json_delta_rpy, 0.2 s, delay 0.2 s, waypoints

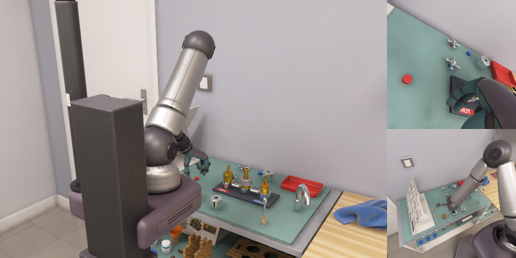R 463 156 97, 0 0 -100, 94 -34 0, 54, tips 15 12 124, 24 81 125, 6 81 125, -10 40 66, -22 39 60. Base. Camera -608 -609 724, 77 56 -32, 58 -81 -1

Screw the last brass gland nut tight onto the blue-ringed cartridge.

{"arm": {"position": {"x": -30.4, "y": 51.2, "z": -21.7}, "rotation": {"roll": 0.1, "pitch": 0.3, "yaw": 38.0}, "thumb": {"thumb_x": 0.1, "thumb_y": -0.3, "thumb_z": 0.0}, "index": {"index_x": 0.0, "index_y": 0.2, "index_z": 0.0}, "middle": {"middle_x": 0.0, "middle_y": 0.1, "middle_z": 0.0}, "ring": {"ring_x": 0.0, "ring_y": 0.0, "ring_z": 0.3}, "little": {"little_x": 0.2, "little_y": -0.1, "little_z": -0.4}}}
